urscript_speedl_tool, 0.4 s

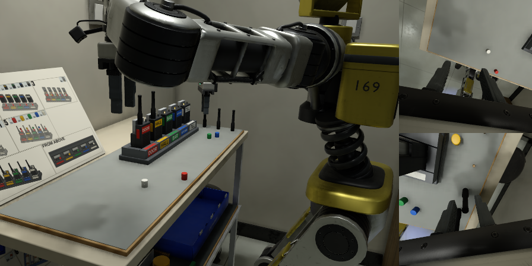R 34 296 1346, 0 100 0, -17 0 99, 34. L -148 141 668, 0 100 0, 20 0 98, 54. Base. Camera 1180, 1 28 96, 100 -4 0

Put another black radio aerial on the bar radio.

speedl(in_tool([-0.001, -0.001, 0.090, 0.00, 0.00, 0.00]), a=5) # right
rq_move(177) # right
speedl(in_tool([0.000, 0.000, 0.000, 0.00, 0.00, 0.00]), a=5) # left
rq_move(129) # left
set_base([0.000, 0.000, 0.000])
